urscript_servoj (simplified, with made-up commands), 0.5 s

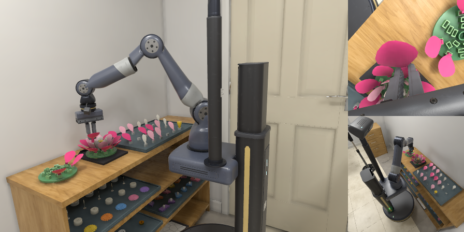R joints -36 41 72 -1 67 -118, 479 301 145, 1 -1 -100, 43 90 0, 11. Torso joints 478. Base. Camera -408 998 468, 52 -82 -22, -85 -52 -4
servoj([-0.6277, 0.7151, 1.2560, -0.0121, 1.1667, -2.0665])
rq_move(229)
set_torso([0.478])
set_base([0.000, 0.000, 0.0000])

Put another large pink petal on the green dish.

servoj([-0.7603, 0.9854, 0.8507, 0.0027, 1.3041, -2.6067])
rq_move(237)
set_base([0.000, 0.000, 0.0001])
